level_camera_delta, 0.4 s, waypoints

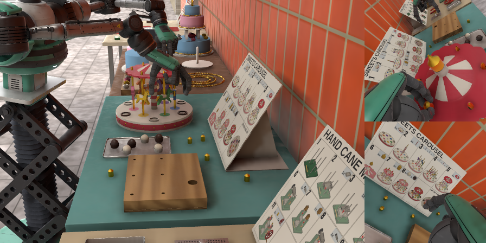R -43 387 1243, 0 100 0, 100 0 4, 87, tips 15 -4 124, 24 97 126, 7 100 125, -10 40 66, -22 39 59. L -76 391 1655, -1 100 0, -48 -1 88, 7, tips 17 -35 124, 24 -56 125, 5 -58 124, -10 -43 56, -22 -42 51. Base. Camera 573, 0 37 93, 100 1 0

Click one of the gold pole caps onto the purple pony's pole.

R465535471500469500463t500521500i500481499m500481500r500500500l501500500 L500485500499501499506t500504500i500496500m500496500r500500500l501501500 B500500499
